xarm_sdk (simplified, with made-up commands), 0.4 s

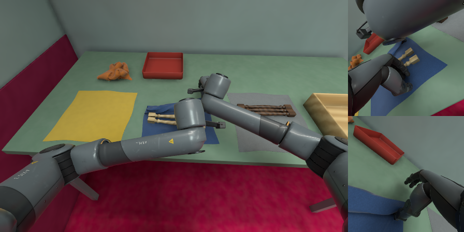R 712 -135 30, 23 -1 -97, 97 -4 23, 84, tips 17 -4 123, 28 96 125, 6 97 125, -17 97 121. L 483 -59 28, -12 0 -99, -99 4 12, 20, tips 17 -29 124, 25 -65 125, 6 -65 125, -14 -66 121. Base. Head 0 49. Camera 128 0 536, 66 0 -75, 0 -100 0
right.set_servo_cartesian([711.9, -134.6, 30.5, 166.6, -0.3, 87.4])
right.set_gripper_position(744)
right.move_thumb(16.8, -3.9, 123.3)
right.move_index(28.1, 96.3, 124.9)
right.move_middle(5.6, 96.9, 124.5)
right.move_ring(-17.1, 96.9, 121.3)
left.set_servo_cartesian([482.7, -59.0, 27.6, 173.2, -0.4, -92.1])
left.set_gripper_position(176)
left.move_thumb(16.8, -28.5, 123.5)
left.move_index(25.1, -64.6, 124.6)
left.move_middle(5.6, -65.2, 124.9)
left.move_ring(-14.3, -65.8, 121.4)
base.move(0.0, 0.0, 0.0)
head.move(0.1, 48.7)

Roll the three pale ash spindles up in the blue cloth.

right.set_servo_cartesian([712.0, -134.9, 30.4, 166.6, -0.3, 87.4])
right.set_gripper_position(741)
right.move_thumb(17.0, -3.7, 123.4)
right.move_index(27.8, 96.6, 124.8)
right.move_middle(5.6, 96.8, 124.5)
right.move_ring(-16.8, 96.5, 121.2)
left.set_servo_cartesian([483.0, -59.0, 22.9, 173.2, -0.4, -92.1])
left.set_gripper_position(179)
left.move_thumb(16.7, -28.0, 123.9)
left.move_index(25.2, -64.8, 124.7)
left.move_middle(5.6, -65.1, 124.9)
left.move_ring(-13.8, -65.8, 121.4)
head.move(0.2, 48.6)
